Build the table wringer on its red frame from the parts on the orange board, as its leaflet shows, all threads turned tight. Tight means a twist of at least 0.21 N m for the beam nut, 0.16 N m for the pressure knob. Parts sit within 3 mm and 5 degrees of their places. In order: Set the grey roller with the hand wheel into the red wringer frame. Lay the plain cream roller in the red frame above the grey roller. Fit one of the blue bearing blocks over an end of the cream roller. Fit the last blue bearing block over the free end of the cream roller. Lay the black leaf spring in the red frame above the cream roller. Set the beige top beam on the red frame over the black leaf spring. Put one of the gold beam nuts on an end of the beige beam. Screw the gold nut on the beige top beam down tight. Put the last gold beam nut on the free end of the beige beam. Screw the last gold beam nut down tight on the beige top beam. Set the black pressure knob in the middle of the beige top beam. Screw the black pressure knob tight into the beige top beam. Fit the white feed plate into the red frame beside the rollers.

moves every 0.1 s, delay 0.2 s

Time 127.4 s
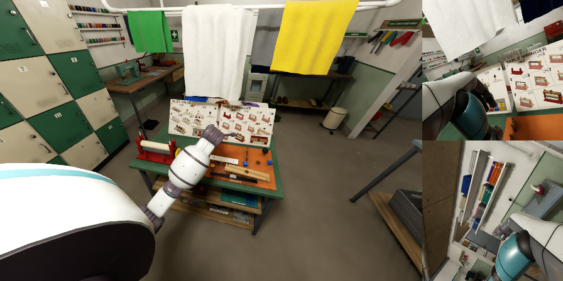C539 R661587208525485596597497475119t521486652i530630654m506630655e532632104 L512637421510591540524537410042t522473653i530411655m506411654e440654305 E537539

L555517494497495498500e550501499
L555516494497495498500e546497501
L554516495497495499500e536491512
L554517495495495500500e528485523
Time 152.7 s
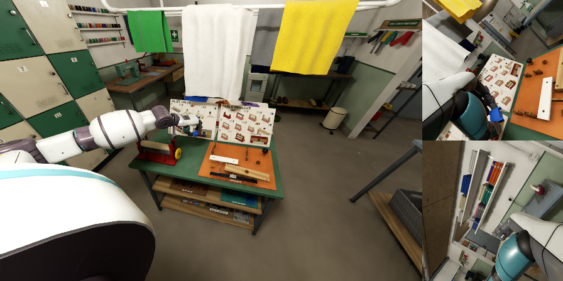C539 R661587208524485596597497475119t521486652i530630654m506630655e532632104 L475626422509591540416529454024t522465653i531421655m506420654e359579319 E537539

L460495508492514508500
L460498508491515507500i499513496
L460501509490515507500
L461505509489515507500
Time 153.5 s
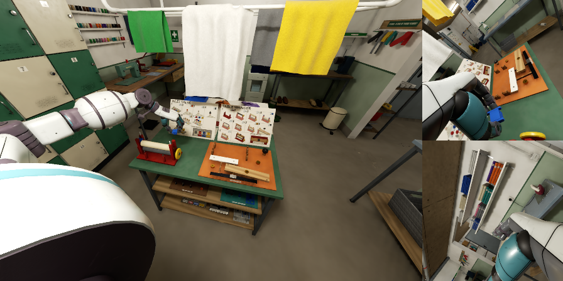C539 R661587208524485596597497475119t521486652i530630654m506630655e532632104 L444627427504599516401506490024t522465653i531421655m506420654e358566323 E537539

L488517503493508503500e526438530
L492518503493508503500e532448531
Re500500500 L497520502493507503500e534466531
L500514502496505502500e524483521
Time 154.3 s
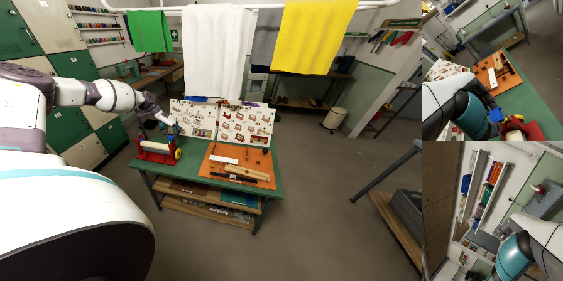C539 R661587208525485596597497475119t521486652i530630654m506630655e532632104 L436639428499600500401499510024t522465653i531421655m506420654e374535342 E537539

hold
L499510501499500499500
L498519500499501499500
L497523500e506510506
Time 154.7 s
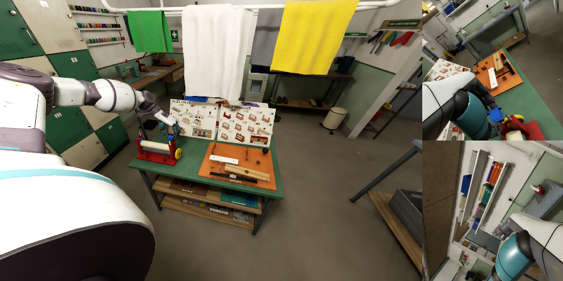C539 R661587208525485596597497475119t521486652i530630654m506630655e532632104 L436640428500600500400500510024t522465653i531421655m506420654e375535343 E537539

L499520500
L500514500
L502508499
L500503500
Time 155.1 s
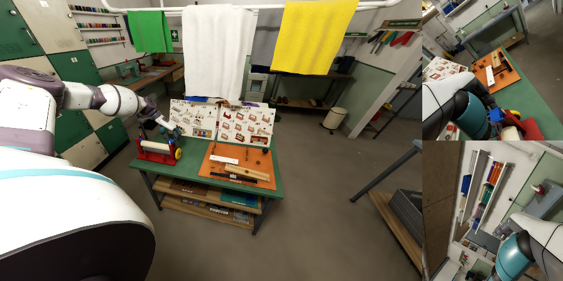C539 R661587209525485596597497475119t521486652i530630654m506630655e532633104 L436648428500600499401500511024t522465653i531421655m506420654e377538345 E537539

L498502500
L498502500
L500503500
hold
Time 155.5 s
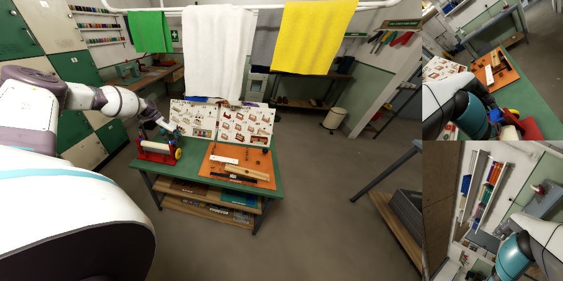C539 R661587209525485596597497475119t521486652i530630654m506630655e532632104 L435649428500600499401500511024t522465653i531421655m506420654e378539346 E537539

hold
hold
hold
hold
L501506500
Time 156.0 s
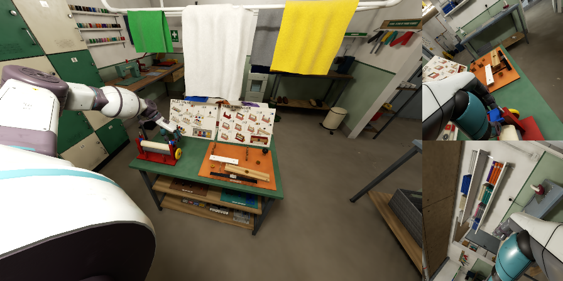C539 R661587209525485596597497475119t521486652i530630654m506630655e532632104 L436650428500600499401500511024t522465653i531421655m506420654e378539346 E537539

L501511500
L501514500500501500500
L500512500
L500508500
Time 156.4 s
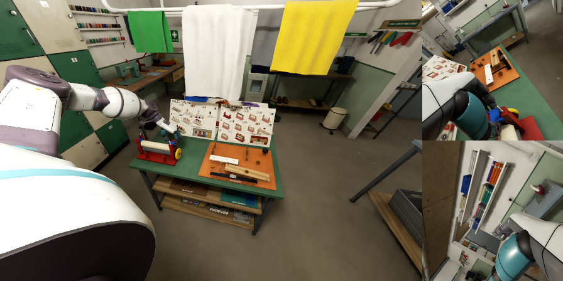C539 R661587209525485596597497475119t521486652i530630654m506630655e532632104 L436652428500600499401500511024t522465653i531421655m506420654e380539347 E537539

Lt501483495m500505498
hold
hold
Lt501486497i499510497m500504499
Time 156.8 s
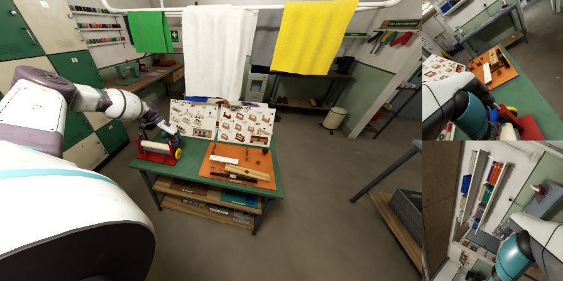C539 R661587209525485596597497475119t521486652i530630654m506630655e532633105 L436655429499600500401500512024t522465653i531421655m506420654e381540349 E537539

Lt500495499i500503499m500501500
Lt500501500i500499500m500499500
hold
Lt500501500i500499500m500499500
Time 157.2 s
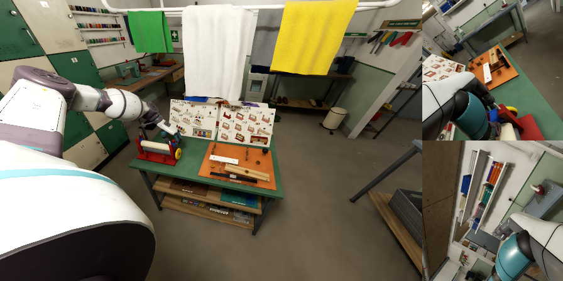C539 R661587209525485596597497475119t521486652i530630654m506630655e532632105 L436655429499600500401499512025t522465653i530421655m505420654e381540349 E537539

Lt500501500i500499500m500499500
Lt500504500i500497500m500497500
Lt500507501i500493500m501494500
Lt499508501
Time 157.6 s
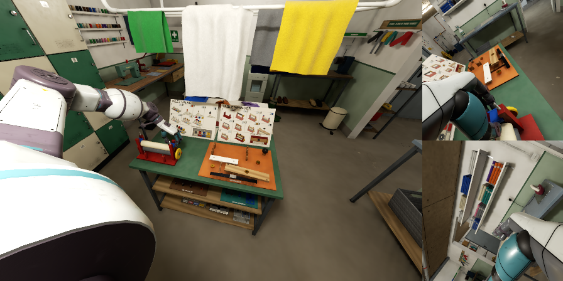C539 R661587209525485596597497475119t521486652i530630654m506630655e532632105 L436655429499600500401499512027t522466652i531419655m505419654e381540349 E537539

Lt499509501m500497500
L499500500t499505501i499503499m500502500
L499488500t499499500m500501500
L498473500500499499500t500488498i499509498m500503499
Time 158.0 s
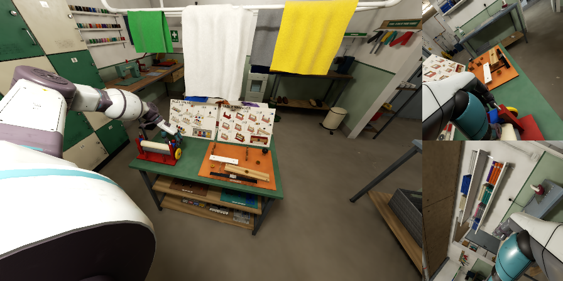C539 R661587209525485596597497475119t521486652i530630654m506630655e532632105 L436655429499600500401500512036t522469652i531412655m506413654e381540349 E537539

L499464498504496498500t502477495i500513497m500505498e467507473
L500464495508492498500t502474493i500515496m500507498e454526460
L503464494510490497500t500506502i500496502m500500501e452542452
L507463494511489495500i500490503m500498502
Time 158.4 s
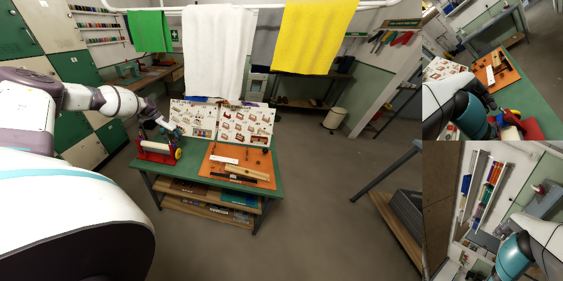C539 R661587208524485596597497475119t521486652i530630654m506630655e532632104 L436646428501600502400500509022t522461651i530421653m506416653e374540342 E537539

L512463492512488495500
L519463489513487494500
L527468485512486494500
L535477480511486493500
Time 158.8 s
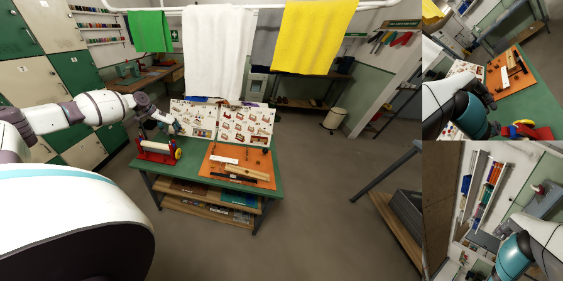C539 R661586208524485596597497475119t521486652i530630654m506630655e532632104 L440628426505598520401506492029t522466653i530417655m506417655e355562319 E537539

L542486478510486492500
L546497477506486492500
L548505477502486493500
L546512478500487494500e505503507
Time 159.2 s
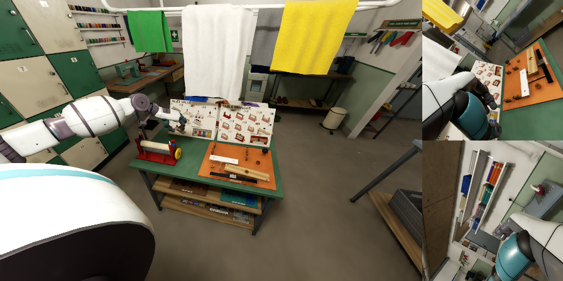C539 R661587208525485596597497475119t521486652i530630654m506630655e532632104 L453619420507594534405517475030t522467653i530417655m506417655e351569312 E537539

L544515479500488494500e508508510
L539517481499488495500
L535519483499489495500
L531518485499490495500
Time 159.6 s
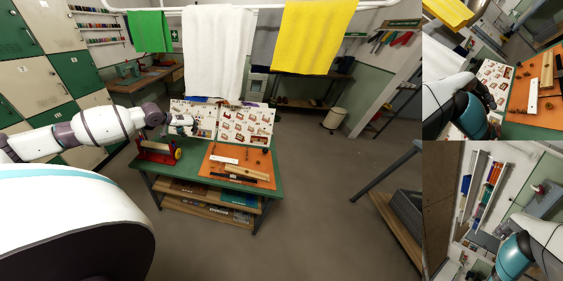C539 R661587208525485596597497475119t521486652i530630654m506630655e532632104 L472622411509592538413525457030t522467653i530417655m506417655e352570314 E537539

L527518487499491496500e512514512
L524516489500492497500e512521509
L522515489500492497500
L524517487499492496500
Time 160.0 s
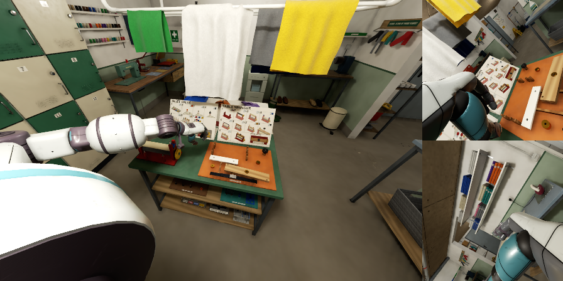C539 R661587208525485596597497475119t521486652i530630654m506630655e532632104 L485629404509592537422530444030t522467653i530417655m506417655e357573320 E537539

L529521485499490495500
L534525483498488496500
L538528483496487496500
L541529483493486496500
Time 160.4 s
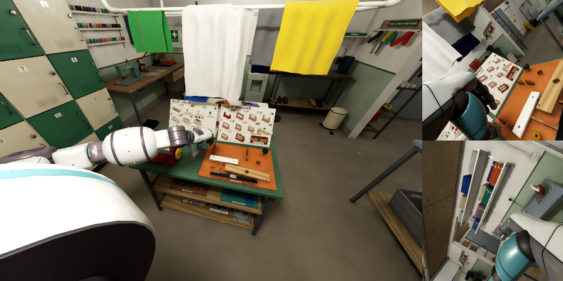C539 R661587208525485596597497475119t521486652i530630654m506630655e532633104 L496636399509592537432533435030t522467653i530417655m506417655e365592321 E537539

L540530483490486498500
L538529483488486499500
L536528485487486500500
L535529485486486501500
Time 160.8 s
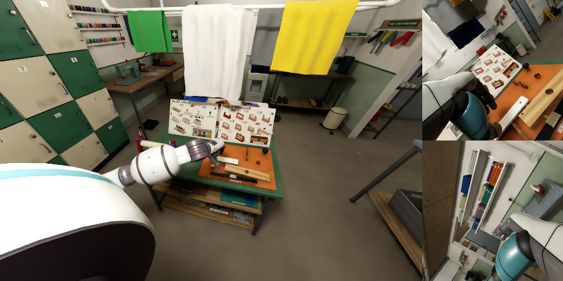C539 R661587208525485596597497475119t521486652i530630654m506630655e532633104 L512648392507595530448529420030t522467653i530417655m506417655e386622318 E537539

L533527487487487501500e555529501
L531527488487488502500e551523501
L525522490489490502500
L519516492492493502500
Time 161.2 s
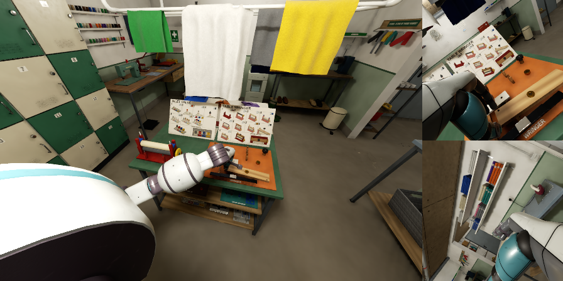C539 R661587208525485596597497475119t521486652i530630654m506630655e532632104 L528661384503599510467510406030t522467653i530417655m506417655e415640317 E537539

L510509495496496502500
hold
hold
hold
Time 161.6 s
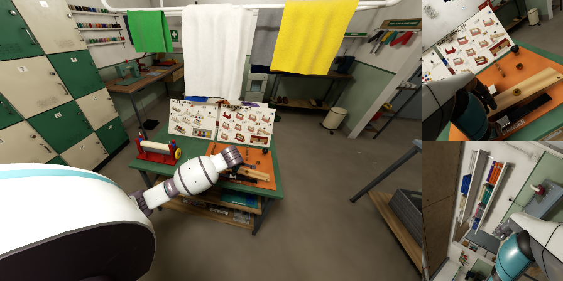C539 R661587208525485596597497475119t521486652i530630654m506630655e532632104 L535666381500600500476500403030t522467653i530417655m506417655e424644317 E537539

L501508502
L502515503500499500500
L502520503
L501520502t500502500i500499500m500499500
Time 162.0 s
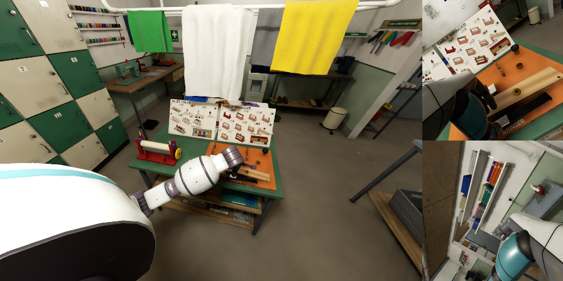C539 R661587208525485596597497475119t521486652i530630654m506630655e532632104 L535668381499600500476500403030t522467653i530417655m506417655e425644316 E537539

L500519501t500505500i500496500m500495500
L500516501t500506500i500494500m500494500
L501509505
L502505509
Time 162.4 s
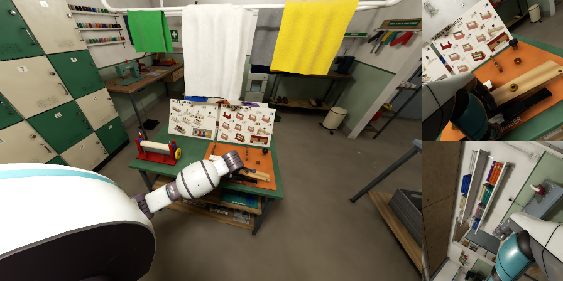C539 R661587208525485596597497475119t521486652i530630654m506630655e532632104 L536676382499600500477499403035t522469653i530415655m506415654e425646314 E537539

L502504510i500494501m500495501
Lt500501500i500493501m500494501
Li500492501
L499504500t500498500i500497501m500499501
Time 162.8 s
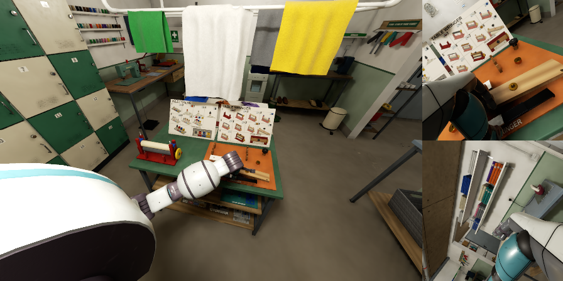C539 R661587208525485596597497475119t521486652i530630654m506630655e532632105 L536677385500600500477500403038t522473653i530415654m506414653e426646315 E537539

L498504495t500495500i500502501m500502501
L497504491m500503501
L498504493t500496500i500503500m500504500
L499502498i500502500m500501500e497498500
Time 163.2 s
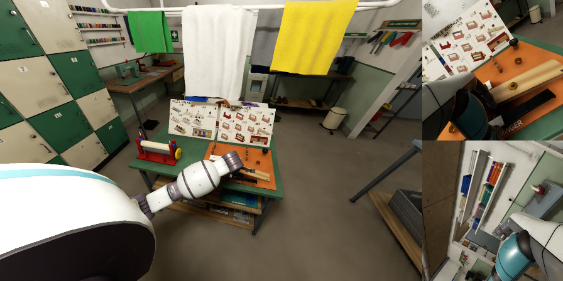C539 R661587208525485596597497475119t521486652i530630654m506630655e532632104 L536677384500600501477500403038t522471653i530413655m506412654e425646314 E537539

L500504499t500492498i500506498m500502499e498498501
L500506500t499500500i500502500m500501500
L500507500t500498500i500504500m500504500
L499506500t500497501i500502501m500507501
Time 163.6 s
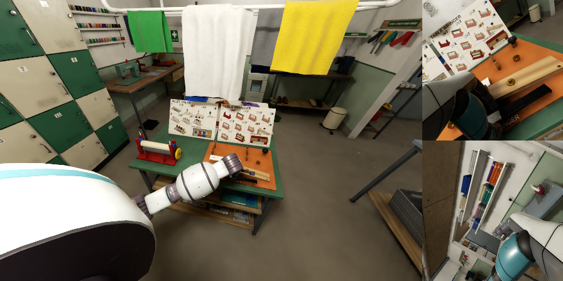C539 R661587208525485596597497475119t521486652i530630654m506630655e532632104 L536679382500600500477500403027t522465652i530419654m506415654e424646313 E537539

L499506499t500492501i500504500m500510501
Lt500497500i500505500m500505500
Lt500503500i500505500m500505500
Lt501492497i500505498m500501499
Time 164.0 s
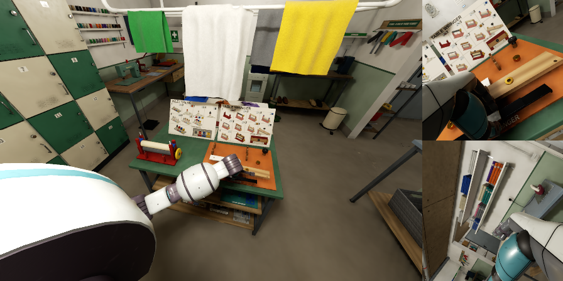C539 R661587209525485596597497475119t521486652i530630654m506630655e532632105 L536679383500600501477501403022t522463653i530422655m506420655e424646313 E537539

L500504500t502479494i500511496m500504498
Lt503468489i500515494m500506497
Lt503467488i499517493m500507497
Li499518493m500508497
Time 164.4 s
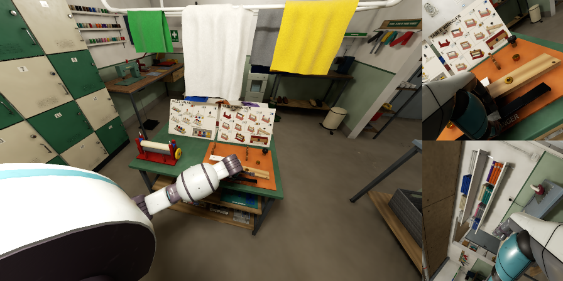C539 R661587208525485596597497475119t521486652i530630654m506630655e532632104 L536680382499600501477501403018t522462653i530425654m506425653e424646313 E537539

Lt502476492i499514495m500506498
Lt501492498i501505499m500502500
Lt500501500i501500500m500499500
Li501499500
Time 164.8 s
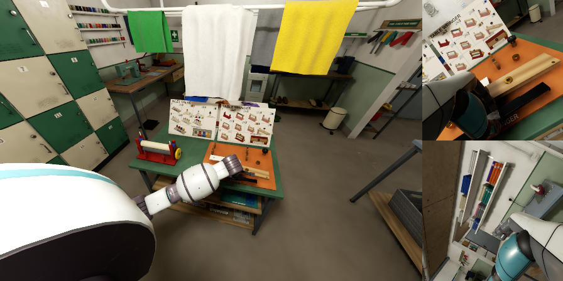C539 R661587208525485596597497475119t521486652i530630654m506630655e532632104 L536680382499600500477500403016t521461653i529424654m506424653e424646313 E537539

Lt500501500i500499500m500498500
Li500499500
Lt500502500i500498500m500496501
Lm500495501
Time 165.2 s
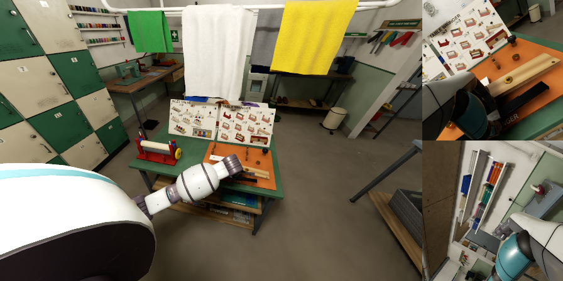C539 R661587208525485596597497475119t521486652i530630654m506630655e532632104 L536680382499600500477500403020t521463653i531422654m506424653e424646313 E537539

Li500498500
Li500499500m500494502
hold
Lm500494502
L500503500t500498500i499501500m500496503
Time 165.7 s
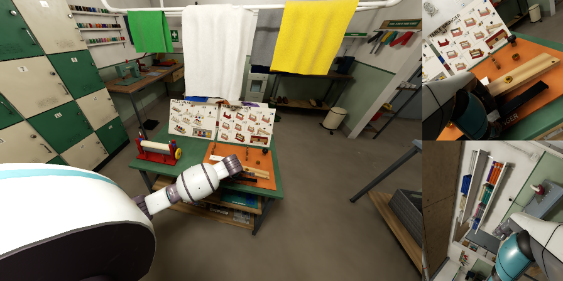C539 R661587208525485596597497475119t521486652i530630654m506630655e532632104 L536680382499600500477500403024t521465653i531420654m506421652e424646313 E537539

Lt500495500i499504500m500500502
Lm500501502
Lt500498500i500505500m500502502
Lt500501500i500499500m500502501
Li500499500m500503501
Lt501491498i500505499m500499500
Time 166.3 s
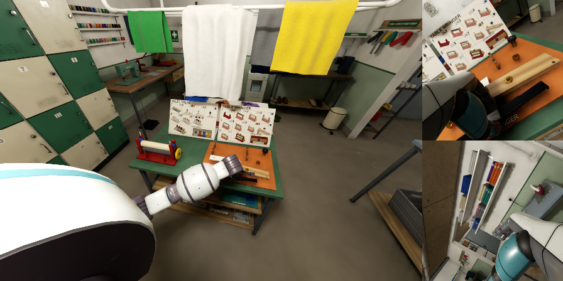C539 R661587209525485596597497475119t521486652i530630654m506630655e532632104 L536680382499600501477500403020t521463654i530423655m506423653e424646313 E537539

Lt502478494i500514496m500504499
L499505499t503468489i500520493m500507497
Lt503468488i499520492m500509497
Lt504470489
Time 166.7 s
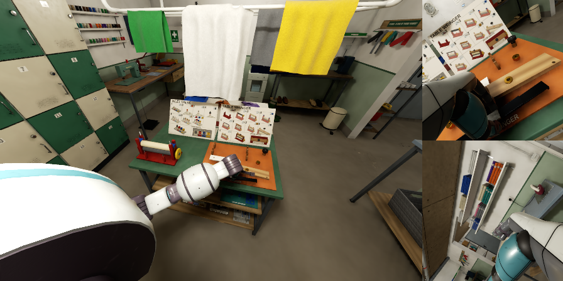C539 R661587208525485596597497475119t521486652i530630654m506630655e532632104 L536680382499600501477501403018t521462653i530424655m506423653e424646313 E537539

Lt504472490i499518493
Lt504473491
Lt504474491i500517494m501508498
Lt504475491m501507498
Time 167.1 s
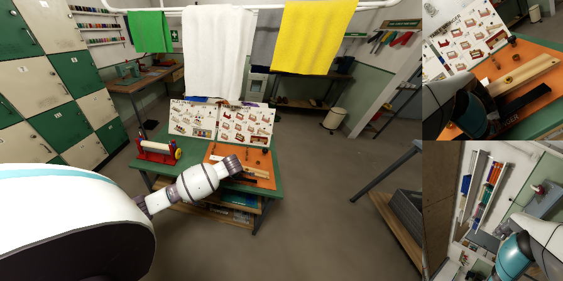C539 R661587208525485596597497475119t521486652i530630654m506630655e532632104 L536680382500600501477501403016t520461653i530425654m505424653e424646313 E537539

Lt504475492i500516495
Lt504476492i500515495
hold
hold
L499490499500500500500t503478493m500506499
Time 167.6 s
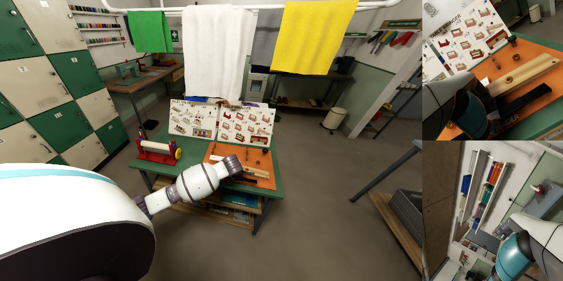C539 R661587208525485596597497475119t521486652i530630654m506630655e532632104 L536680382500600501477501403017t521461653i530424655m506424653e424646313 E537539

L498475499502500499500i499515495
L494458502507500498500m500506498
L488450502511500497500t503479493i499514495e483490506
L480451504513500497500t503480494i499513495e473487505
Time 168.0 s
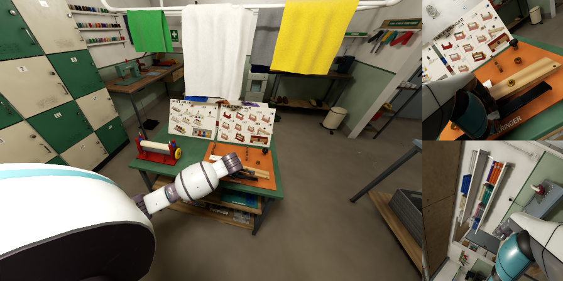C539 R661587208525485596597497475119t521486652i530630654m506630655e532632104 L535674382501600503477503403017t521461653i530424655m506423654e423646313 E537539

L472455507513500497500t503481494e467485503
L466461511513500497500e461483499
L462465513512500497500i500513496e457481497
L459469514511500498500e454477496
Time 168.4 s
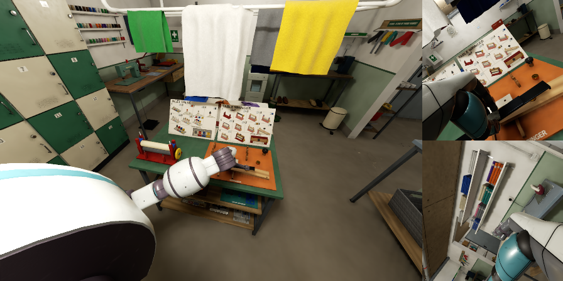C539 R661587208524485596597497475119t521486652i530630654m506630655e532632104 L526654385505598522478522405017t521461653i529424654m506424654e413641315 E537539

L457473515509500498500e452474495
L455475517507500499500e453471495
L454478517504500499500e454468496
L453479518e455464496
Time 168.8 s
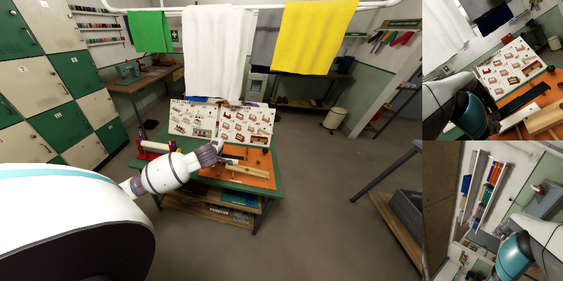C539 R661587208524485596597497475119t521486652i530630654m506630655e532632104 L509642392509593536478537410017t521461653i530424655m506424654e394632314 E537539

L452481519e457462495
L452482519e460461492
L452485519e463464488
L451486519e467469484
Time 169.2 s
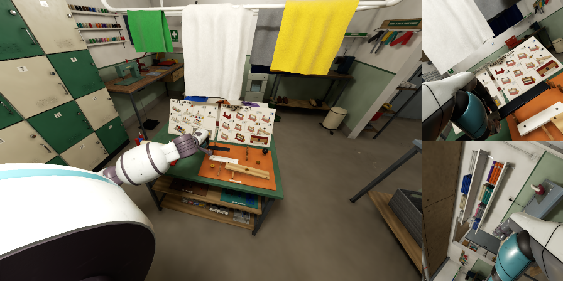C539 R661587208524485596597497475119t521486652i530630654m506630655e532632104 L489633400510592538479539410017t521461653i530424655m506424654e375617311 E537539

L451489519e471475481
L451489519e476481479
L450490520501500501500e480486477
L450493520e482489477
